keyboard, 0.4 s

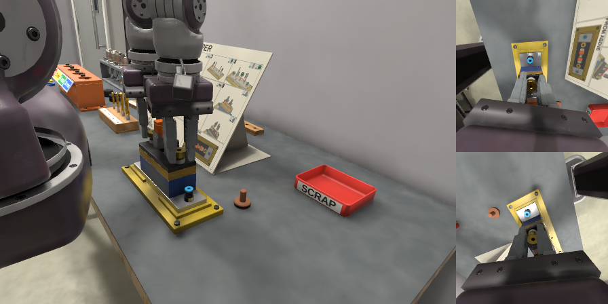R -69 205 431, 1 100 1, -92 1 -39, 22. L -141 205 533, 0 100 1, 92 0 40, 24. Base. Camera 317, 3 42 91, 100 -6 0

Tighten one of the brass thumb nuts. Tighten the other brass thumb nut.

R> a5 s1 e26 x22 L> d6 w1 e26 x24
